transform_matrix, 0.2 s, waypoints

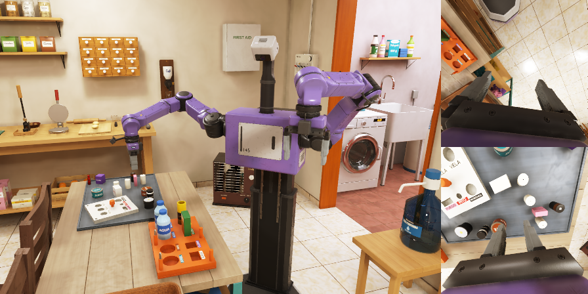R 252 -598 982, 0 0 -100, -68 -73 0, 38. L 519 273 1231, 0 0 -100, 0 100 0, 94. Base. Camera 1445 456 1534, -86 -42 -29, -44 90 0
right matrix: 0.731 -0.682 0.001 0.252 -0.682 -0.731 0.001 -0.598 0.000 -0.002 -1.000 0.982; gripper: 0.038
left matrix: -1.000 0.000 -0.001 0.519 0.000 1.000 0.001 0.273 0.001 0.001 -1.000 1.231; gripper: 0.094
base: 0.000 0.000 0.000

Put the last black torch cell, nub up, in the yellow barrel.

right matrix: 0.730 -0.684 -0.003 0.206 -0.684 -0.730 -0.002 -0.647 -0.001 0.003 -1.000 0.978
left matrix: -1.000 0.000 -0.001 0.520 0.000 1.000 0.001 0.274 0.001 0.001 -1.000 1.231
